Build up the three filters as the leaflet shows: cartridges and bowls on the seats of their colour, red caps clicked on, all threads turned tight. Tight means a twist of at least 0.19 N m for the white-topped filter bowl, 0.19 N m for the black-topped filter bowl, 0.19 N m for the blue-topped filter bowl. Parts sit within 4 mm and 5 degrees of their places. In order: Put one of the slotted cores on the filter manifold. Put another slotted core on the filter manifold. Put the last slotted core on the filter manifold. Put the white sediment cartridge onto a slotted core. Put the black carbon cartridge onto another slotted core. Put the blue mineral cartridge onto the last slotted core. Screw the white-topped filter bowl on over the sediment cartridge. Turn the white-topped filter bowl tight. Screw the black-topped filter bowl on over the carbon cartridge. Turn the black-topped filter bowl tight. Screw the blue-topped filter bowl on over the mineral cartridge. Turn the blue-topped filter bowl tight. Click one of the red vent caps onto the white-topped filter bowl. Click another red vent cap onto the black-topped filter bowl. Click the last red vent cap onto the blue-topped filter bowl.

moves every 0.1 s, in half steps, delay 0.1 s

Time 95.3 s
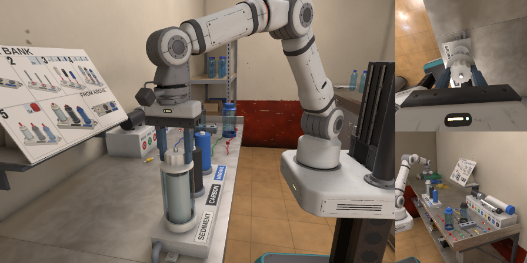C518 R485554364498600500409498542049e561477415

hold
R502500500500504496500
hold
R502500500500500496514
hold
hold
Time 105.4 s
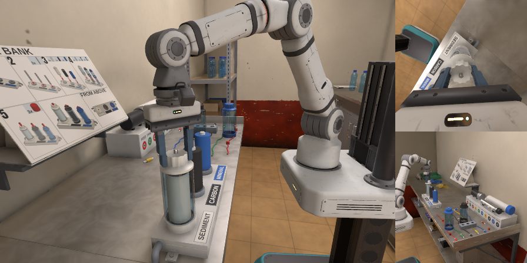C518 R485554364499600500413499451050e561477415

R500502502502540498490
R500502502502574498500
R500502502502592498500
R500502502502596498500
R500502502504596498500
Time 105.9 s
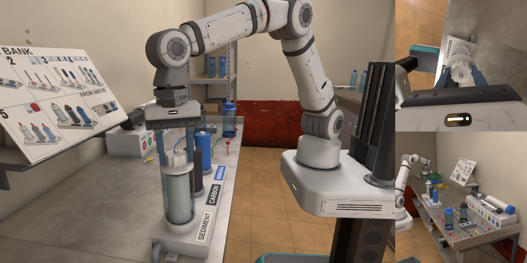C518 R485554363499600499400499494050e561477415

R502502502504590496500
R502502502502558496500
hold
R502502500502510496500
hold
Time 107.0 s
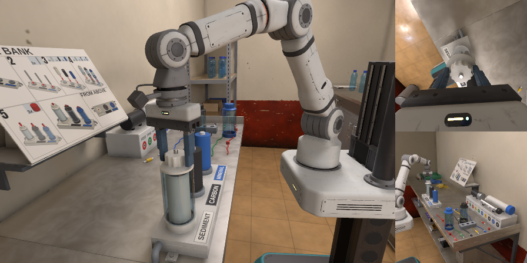C518 R485555364500600500414499551062e560477415

hold
hold
hold
R502476500
R502454504500498500500
R502444524500492500500
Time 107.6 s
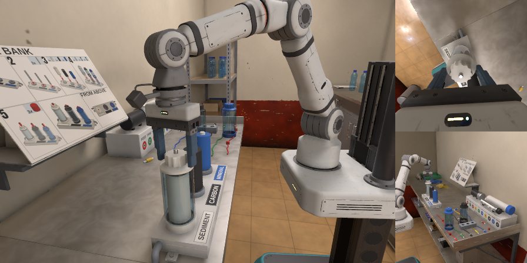C518 R485553364500600500414500552073e561477415

R502448550500486500500
R505468580498476500500
R507488600498470500500
R507502610500468500500
R507504610500468500500
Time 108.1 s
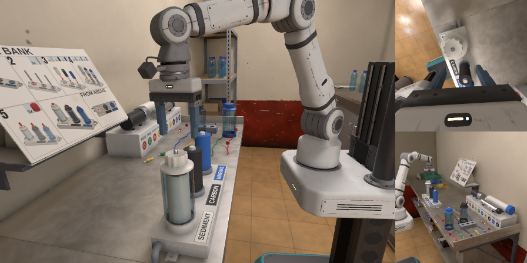C518 R486543379500600500407500537073e566471424

R509504610500468500500
R507502610500468500500
R507504610500466500500
R507504608500466500500
R507504608500468500500
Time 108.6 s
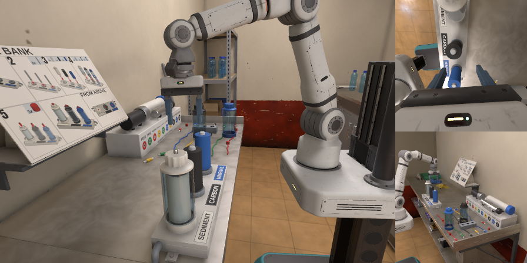C518 R487544406500600499401500511073e574465437

R507504608500468500500
R507504610502468500500
R507502610502468500500
R507502608500466500500
R507504608500466500500
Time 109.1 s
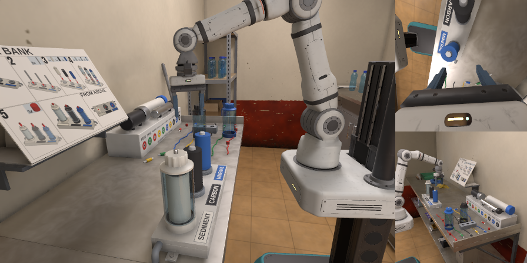C518 R490546438500600500403500478073e579462446

R507504610500468500500
R507504610500468500500
R505504610500468500500
R505504608500466502500
R505504608500466502500
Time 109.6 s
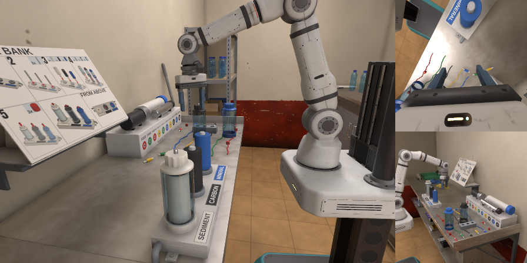C518 R492547468500600499414500450073e580462453

R507504608502468500500
R507504610502468500500
R505504610500468500500
R507504610500466502500
R507504608500466502500
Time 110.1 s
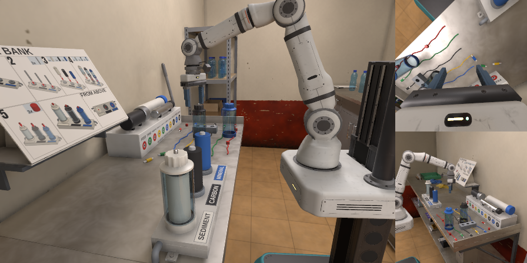C518 R493548497500600499433500426073e576465462

R507504608502468500500
R505504610502468500500
R505504610500468500500
R507504608500468502500
R507504602502468502500
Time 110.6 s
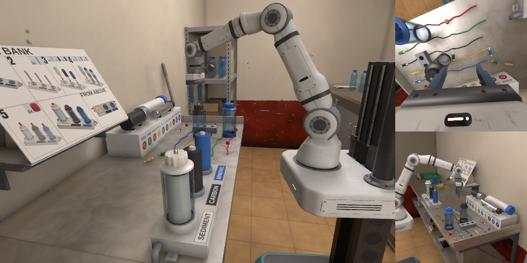C518 R495549523500600500455500411073e570470475

R505504592502472500500
R502502570500480500500
R502502548500486500500
R502500522
R500500506
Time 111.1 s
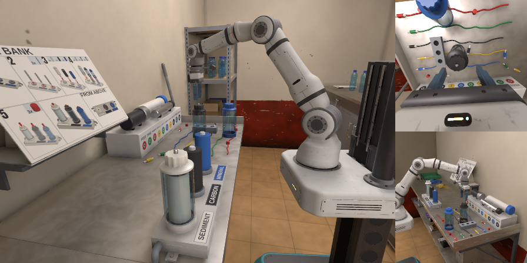C518 R496550547500600499478499403073e565477487

hold
hold
hold
R502516502
R502534504
R502550506
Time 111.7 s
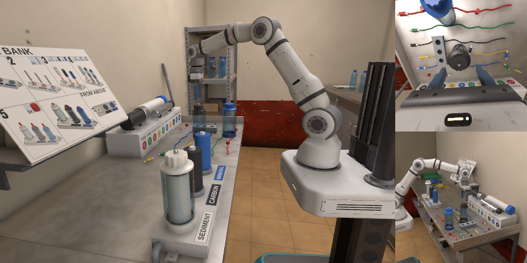C518 R497551549500600500480500402073e565477488

R502554506
R502546502
R502530500
R500514500
R500504500
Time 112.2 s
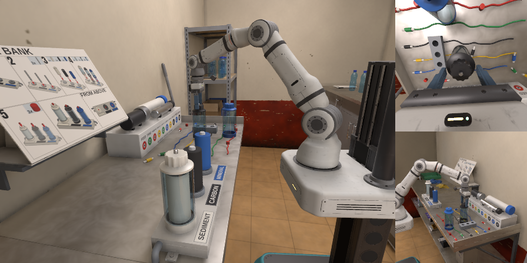C518 R497563550500600500480500402073e563479490

hold
R500500500500500500460
R500500500500500500460
R500500500500500500460
R502498500500500500460
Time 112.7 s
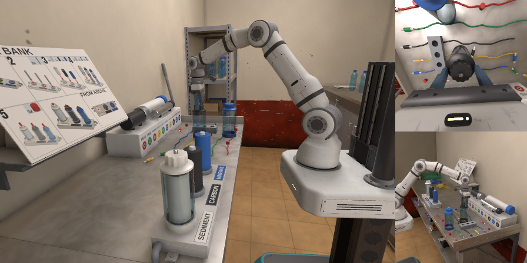C518 R497563550500600500480500402065e563479490

R502498500500500500460
R500500500500500500490
R500500500500500500490
R500500500500500500490
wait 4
R500478498500498500500
R500456488500492500500
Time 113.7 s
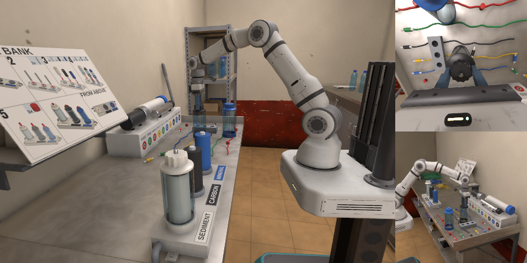C518 R497563550500600500480500402050e563479490

R500444456500472502500
R499446424500450502500
R497448404500438500500
R497452398500434500500
R497454398500434500500
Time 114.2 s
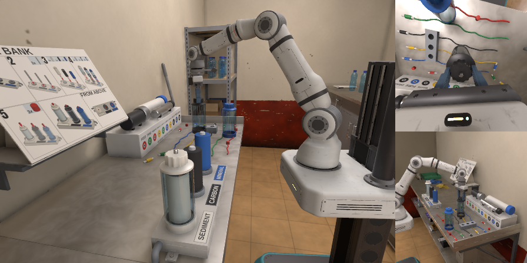C518 R497551536500600500511500401050e568472480

R499454398498434502500
R499456398498434502500
R499456400498434500500
R499454400500434500500
R497454400500434500500
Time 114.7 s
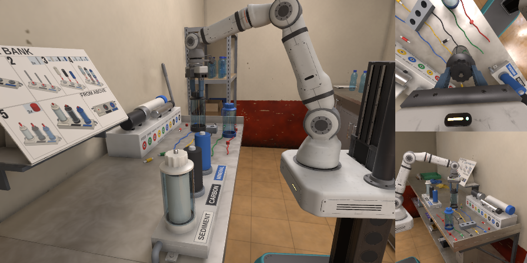C518 R496539509500600500567500426050e577465466

R499456398498434500500
R497456398498434500500
R497454400498434502500
R497454400498434502500
R497454400498434500500
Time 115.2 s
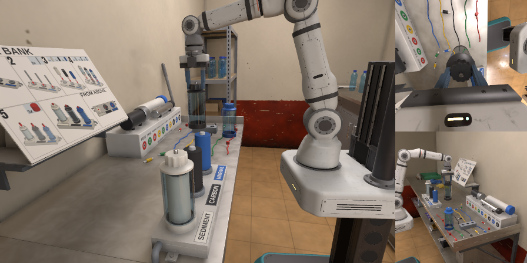C518 R495529484500600500596500472050e584461456

R497456398498434500500
R497456398498434500500
R497456400500434500500
R497458400500434500500
R497460398498434500500
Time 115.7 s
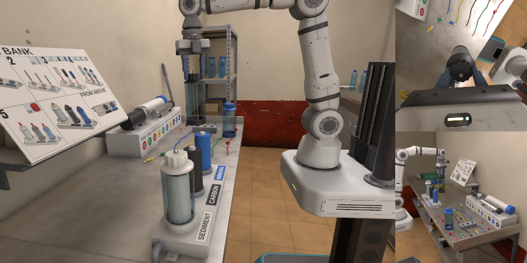C518 R495517457500600500594499533050e587460449

R497466398496434500500
R497474400498434500500
R497484400498432502500
R497492400498432500500
R499502400498434500500
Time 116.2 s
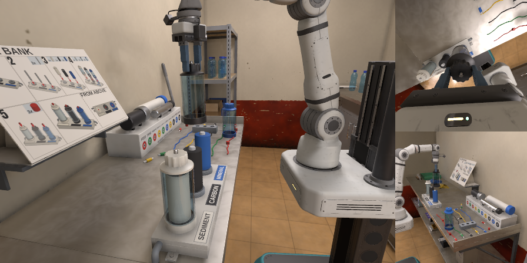C518 R494508427500600501552499585050e584461444

R497512402498434500500
R497520408498436500500
R497526418498442500500
R500524438498458500500
R500518460498472500500
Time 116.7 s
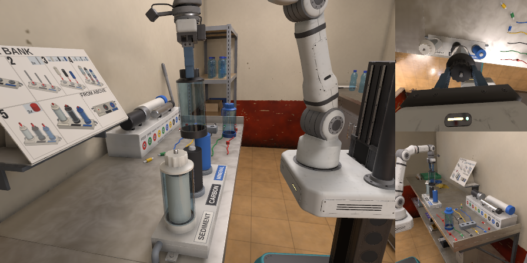C518 R493512402500600500495500600050e579463436

R500508482498486500500
R500502494500496500500
hold
hold
hold
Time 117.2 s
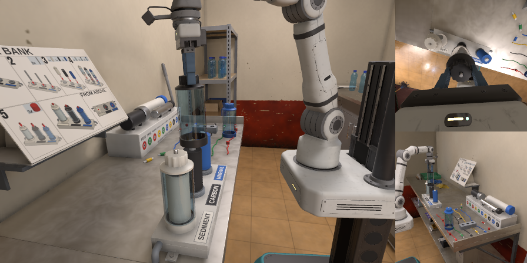C518 R493515396500600500482500598050e577464434

R494506506
R490516512
R492526510
R498532504
R502548500
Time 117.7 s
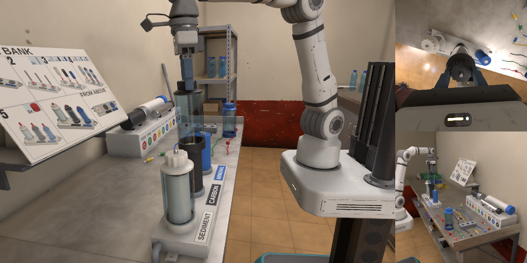C518 R491518398500600500483500598050e577464434

R500564500
R500578500
R500584500
R502582500
R502576500
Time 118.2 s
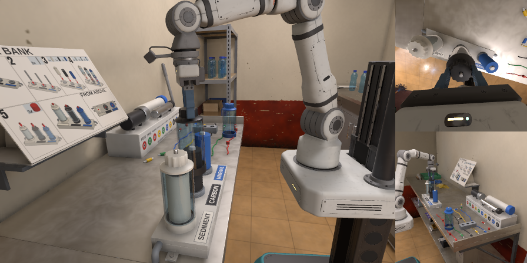C518 R491539398500600500482500598050e576465434

R502560500
R500544500
R500530502
R502524502
R502512500
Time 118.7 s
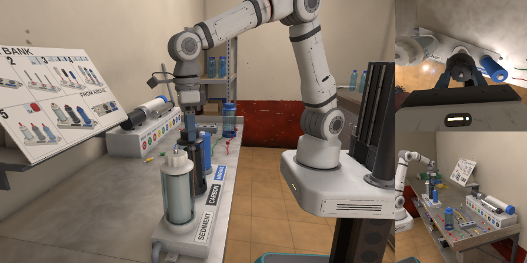C518 R491552398500600500482500598050e573466433

R500506500
R496504510500500500490
R496504508502500500490
R496504508502500500490
hold
hold
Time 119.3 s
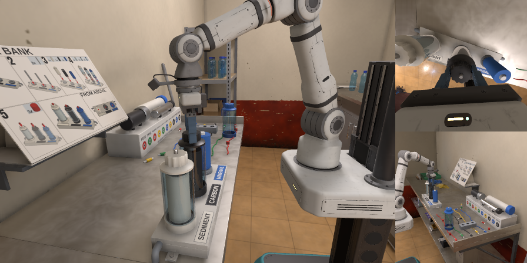C518 R492553397500600500483500598049e573466432

R496504508502546500500
R496504508502592498500
R498504508504612498500
R498504506504614498500
R498504506504614498500
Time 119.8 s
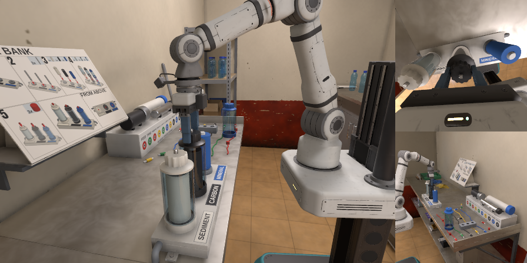C518 R492553397499600499544501590049e573466433

R498504506504614496500
R498502504504614496500
R498502504504614496500
R498502504504614496500
R496502504504614494500
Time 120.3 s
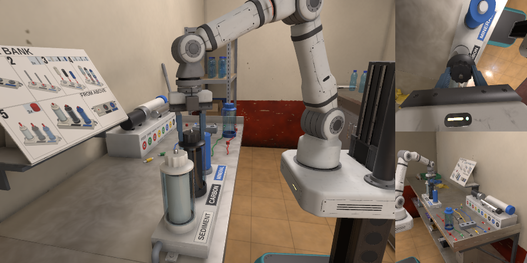C518 R492553397498600499600502508049e574465433

R496502502504616494500
R496502502504616494500
R496502502502614494500
R496502502502614494500
R496502502502614494500
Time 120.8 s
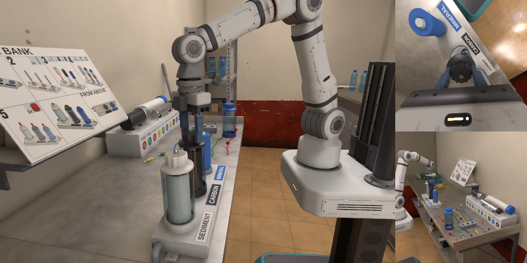C518 R492553397498600500558501418049e574466433

R496502502500614496500
R496502502500614496500
R496502504500614496500
R496502504500616496500
R496502504502616498500
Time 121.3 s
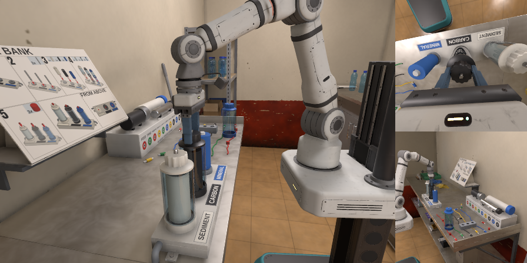C518 R492553397499600500459500409049e574466432

R496502504502614498500
R496502504502614498500
R496502504502614496500
R498502504502614496500
R498502504502614496500
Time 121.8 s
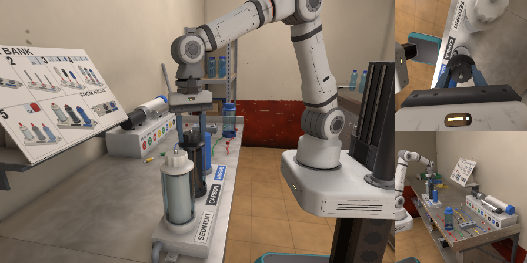C518 R492554396499600500401499489049e574466432

R500502504502614496500
R500502504502614496500
R500500504502608496500
R502500504502570496500
hold
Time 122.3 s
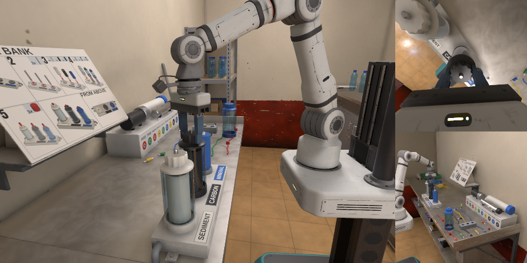C518 R492554397498600500435499576049e574466432

R502500502
hold
R502502502500502496514
hold
R500500502500500496500
R500500500
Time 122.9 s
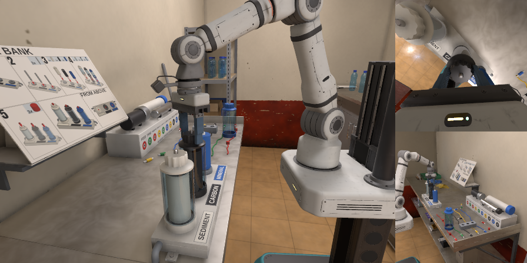C518 R492554397499600500440500580060e574466432

R502500500500492498500
R502500500500454500500
R500498500500412500500
R500498500498392500500
R500500500498388500500
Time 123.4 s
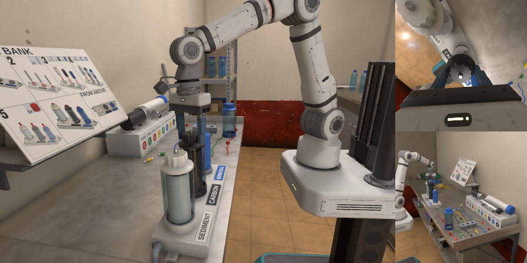C518 R492554397500600500417500556063e573466432

R500500500498388500500
R500500500498388500500
R500500500498388500500
R500500500498386500500
R500498500498386500500
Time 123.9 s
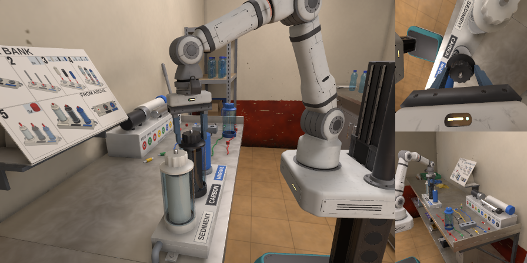C518 R492554397500600500406500467063e573466432

R500498500498388500500
R500500500498388500500
R502500500498388500500
R500500500498388500500
R500500500498386500500
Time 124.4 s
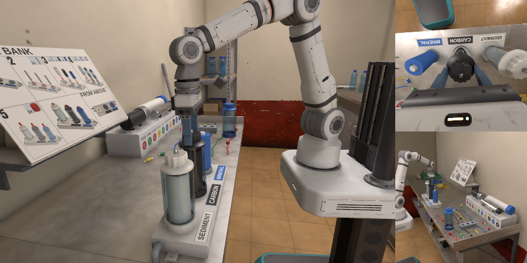C518 R492554397500600500490500400063e573466432

R500500500498386500500
R500500500498388500500
R500500500498388500500
R500500500498388502500
R500500500498388502500
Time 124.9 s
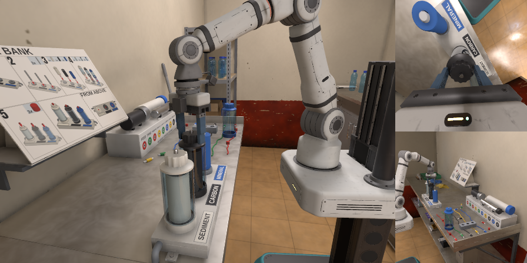C518 R492554397501600500581499441063e573466432

R502498502498388500500
R500498500498386500500
R500500500498386500500
R500500500498388500500
R500500500498388500500
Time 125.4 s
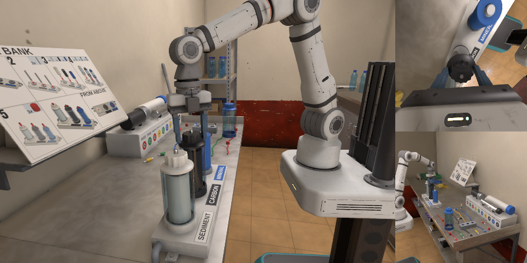C518 R492554397500600500592500540063e573466432

R500500500498388502500
R500500500498388502500
R502498500498386500500
R500498500498394500500
R500500500498434500500
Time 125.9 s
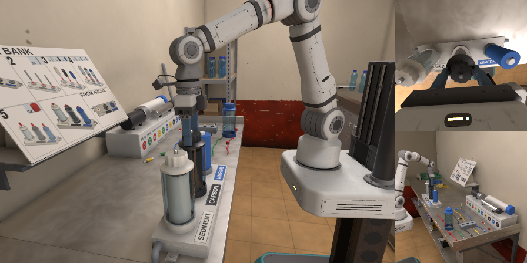C518 R492554397500600500513500599063e573466432

R500500500500476500500
hold
R500500500500500500460
R502500500500500500460
R500500500500500500460
